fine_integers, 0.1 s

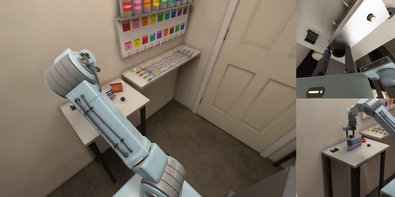R 643 -69 122, 0 0 -100, -61 -80 0, 39. Base. Camera -1 128 635, 52 -50 -69, -70 -72 0
64267,-6942,12153,-29762,10048,-46,3869,0,0,0

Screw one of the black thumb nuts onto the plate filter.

64737,-7338,12251,-31072,4568,-39,3870,8,3,-2
